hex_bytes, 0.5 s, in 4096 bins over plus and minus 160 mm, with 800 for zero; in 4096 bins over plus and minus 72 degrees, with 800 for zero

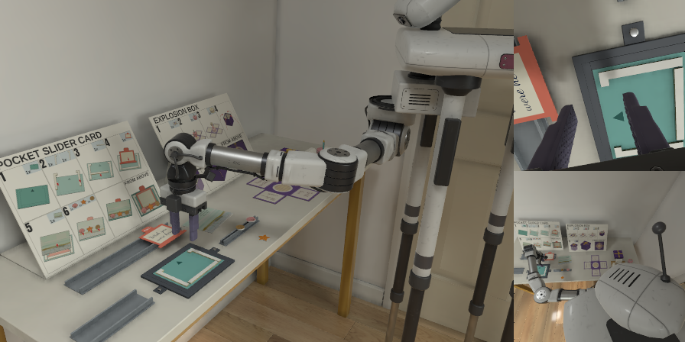R -174 585 1014, -1 100 0, 85 1 -52, 46. Base. Camera 1451, 1 38 93, 100 -1 0

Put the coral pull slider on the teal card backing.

A893DB8408038027E1208800800800
